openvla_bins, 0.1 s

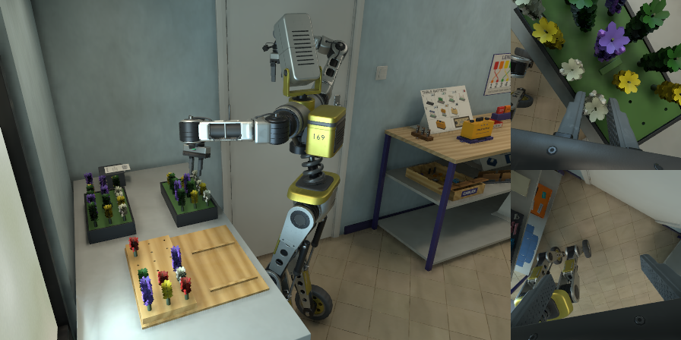R 115 -462 1902, 0 91 41, 45 -37 81, 110. L -262 13 1674, -9 98 18, -93 -15 33, 28. Base. Camera 839, 0 -91 -41

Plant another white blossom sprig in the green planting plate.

128 128 128 128 128 128 255 128 130 129 128 128 128 3 128 128 128
